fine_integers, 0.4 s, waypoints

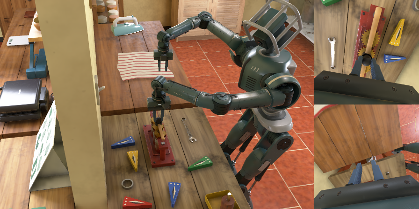R 505 -335 220, 1 0 -100, -99 13 -1, 28. L 610 89 181, 1 1 -100, 100 0 1, 25. Base. Camera 875 1459 1269, -15 -80 -58, -98 18 1
50544,-33469,22003,-20733,23564,-115,2826,61005,8884,18113,-22209,-22164,-191,2496,0,0,0

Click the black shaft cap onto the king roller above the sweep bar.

50510,-33473,21983,-20733,23564,-119,2826,60988,8815,18302,-22209,-22164,-191,4196,6,3,1
